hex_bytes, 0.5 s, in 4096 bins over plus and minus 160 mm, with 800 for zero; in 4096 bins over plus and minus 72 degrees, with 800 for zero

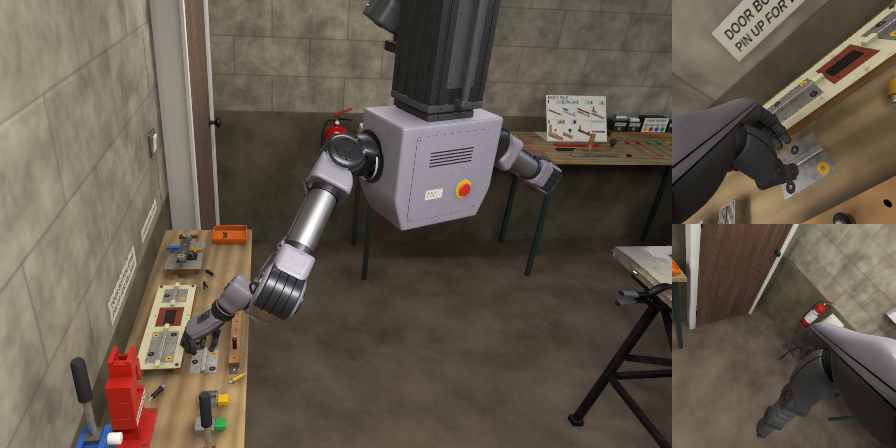R 387 676 1807, 0 100 0, -46 0 89, 96, tips 15 -12 123, 26 105 124, 5 106 125, -16 106 122, -40 102 103. L -312 993 1125, 0 100 0, 99 1 12, 30, tips 15 -24 124, 22 -69 126, 5 -69 125, -11 -40 66, -27 -37 59. Base. Camera 1892, 3 46 89, 100 -5 0

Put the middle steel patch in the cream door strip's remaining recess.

8008008008008008000008008008008008008008008008008008008008008008007F87F2911800800800B0C800800800800800800800800800800800800800800800800800800
